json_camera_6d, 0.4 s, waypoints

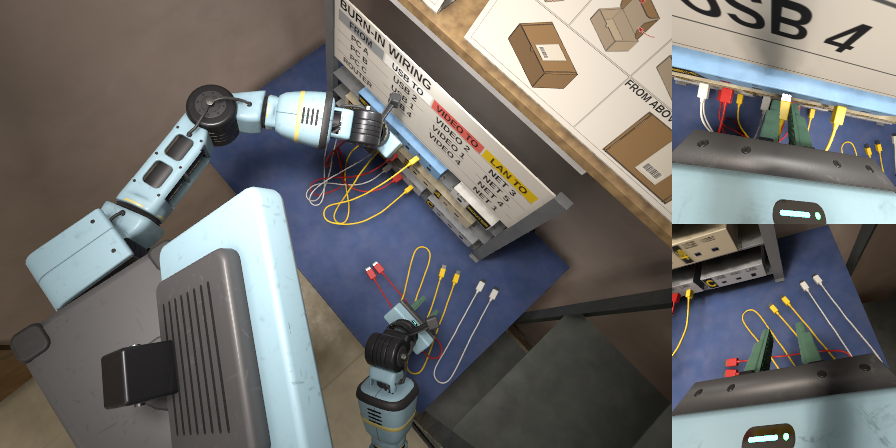R 224 205 1005, 58 -28 77, 66 72 -23, 33. L 140 -216 1055, 38 -7 92, 65 73 -22, 13. Base. Camera 1166, 0 -28 -96
{"right": {"position": [0.224, 0.205, 1.005], "rotation": [0.488, -0.632, -0.601, 0.656, 0.721, -0.225], "gripper": 0.033}, "left": {"position": [0.140, -0.216, 1.055], "rotation": [0.660, -0.678, -0.325, 0.646, 0.732, -0.215], "gripper": 0.013}, "base": [0.000, 0.000, 0.000]}

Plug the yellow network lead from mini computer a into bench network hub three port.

{"right": {"position": [0.225, 0.205, 1.006], "rotation": [0.488, -0.633, -0.601, 0.656, 0.720, -0.225], "gripper": 0.033}, "left": {"position": [0.153, -0.227, 1.058], "rotation": [0.657, -0.677, -0.332, 0.647, 0.732, -0.214], "gripper": 0.000}, "base": [0.000, 0.000, 0.000]}
